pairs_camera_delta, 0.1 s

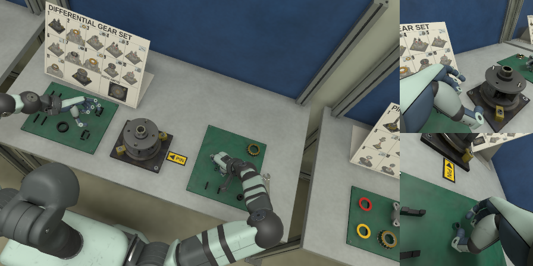R 67 135 1231, -14 43 89, -55 -78 29, 14, tips 14 21 90, 14 58 92, 5 37 62, -8 34 56. L -366 -54 1086, 56 64 52, -47 77 -44, 39, tips 12 -4 97, 13 -75 98, 6 -36 62, -8 -34 55. Base. Camera 2039, 13 -43 -89

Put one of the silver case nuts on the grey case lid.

R: position x=-1 y=+2 z=+4 rotation rx=-0.6 ry=+3.6 rz=+7.1 grip=+1 thumb thumb_x=+0 thumb_y=+0 thumb_z=+0 index index_x=+0 index_y=+1 index_z=+1 middle middle_x=+0 middle_y=+0 middle_z=+1 ring ring_x=+0 ring_y=+0 ring_z=+0 | L: position x=+0 y=+0 z=+0 grip=+1 thumb thumb_x=+1 thumb_y=+0 thumb_z=+1 index index_x=+0 index_y=+0 index_z=+0 middle middle_x=+0 middle_y=+0 middle_z=+0 ring ring_x=+0 ring_y=+0 ring_z=+0 | base forward=+0 left=+0 turn_left=+0.0
